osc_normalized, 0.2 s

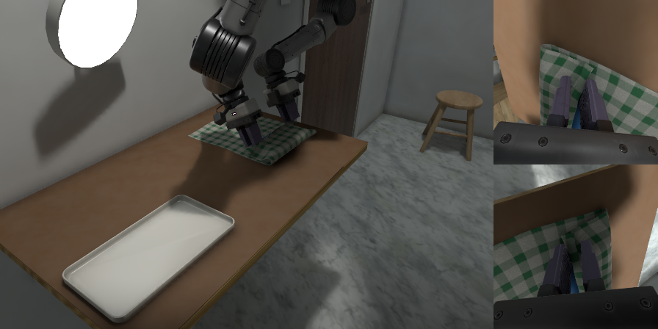R 63 -46 807, -43 26 -87, -75 44 50, 16. L 163 121 807, -43 26 -87, 74 -44 -50, 16. Base. Camera 65 1076 1308, 10 -85 -52, -99 -12 0

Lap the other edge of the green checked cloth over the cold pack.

[0.009, -0.006, 0.006, 0.000, 0.000, 0.000, 0.29, 0.007, 0.000, 0.007, 0.003, -0.012, 0.000, 0.31, 0.000, 0.000, 0.000]
